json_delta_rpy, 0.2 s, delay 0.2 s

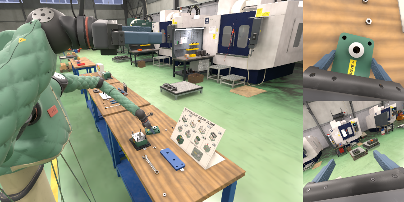R 601 -455 873, 100 3 -7, 2 -99 -11, 110. L 719 490 19, 50 3 -87, 8 -100 0, 96. Base. Camera 539 -869 881, 12 91 -38, 99 -16 -5

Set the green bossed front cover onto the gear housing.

{"right": {"position": {"x": -1.4, "y": -0.3, "z": 0.5}}, "left": {"position": {"x": -13.3, "y": -14.6, "z": 46.0}, "rotation": {"roll": 0.0, "pitch": 0.2, "yaw": -7.1}, "grip": 0.78}}
